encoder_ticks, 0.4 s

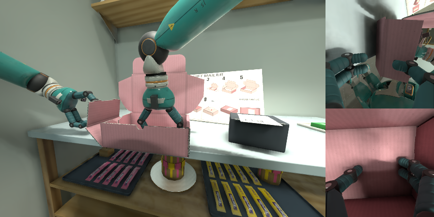R joints 143 20 -110 87 -74 60 -3, 492 103 820, 21 -2 -98, 3 -100 3, 69, tips 0 -42 144, 12 43 147, -12 44 145. L joints 103 101 -102 87 -6 68 -114, 483 346 868, 10 -86 -50, 1 -50 87, 42, tips 0 31 130, 12 -29 130, -12 -28 130. Torso joints 364. Base. Head 14 8. Camera 181 22 946, 96 24 -14, 24 -97 0
3674,2280,791,3033,1203,2730,2019,69,0,-42,144,12,43,147,-12,44,145,3215,3197,885,3039,1980,2821,747,42,0,31,130,12,-29,130,-12,-28,130,364,0,0,2048,2207,2139

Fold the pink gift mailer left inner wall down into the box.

3661,2265,779,3023,1198,2728,2021,71,0,-45,146,12,43,147,-12,42,147,3212,3184,891,3045,1990,2814,748,44,0,32,130,12,-30,130,-12,-30,130,363,0,0,2048,2207,2139
